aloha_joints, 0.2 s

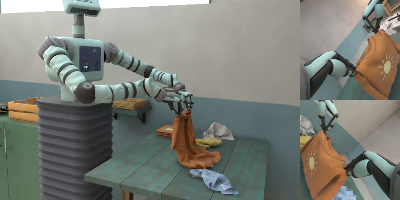R joints 50 25 -51 86 36 -58 56, 571 3 1042, 29 15 -94, 83 44 33, 0, tips 11 38 104, 19 42 105, 3 37 104. L joints 43 53 -50 95 52 -38 39, 571 182 1044, 30 -17 -94, -83 44 -34, 0, tips 12 -35 105, 19 -44 106, 4 -34 103. Torso joints 401. Base. Camera 965 -1237 1324, -40 90 -16, 91 41 3
[0.758, 0.924, -0.880, 1.652, 0.911, -0.671, 0.682, 0.00, 0.012, -0.035, 0.105, 0.019, -0.044, 0.106, 0.004, -0.034, 0.103, 0.872, 0.434, -0.898, 1.508, 0.624, -1.008, 0.983, 0.00, 0.011, 0.038, 0.104, 0.019, 0.042, 0.105, 0.003, 0.037, 0.104, 0.401, 0.000, 0.000, 0.000]

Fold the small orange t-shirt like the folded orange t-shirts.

[0.785, 0.934, -0.902, 1.600, 0.962, -0.628, 0.623, 0.00, 0.018, -0.077, 0.079, 0.013, -0.013, 0.088, 0.005, -0.025, 0.097, 0.901, 0.398, -0.901, 1.443, 0.621, -0.984, 0.969, 0.00, 0.018, 0.074, 0.079, 0.014, 0.016, 0.089, 0.005, 0.025, 0.096, 0.401, -0.010, -0.009, 0.000]
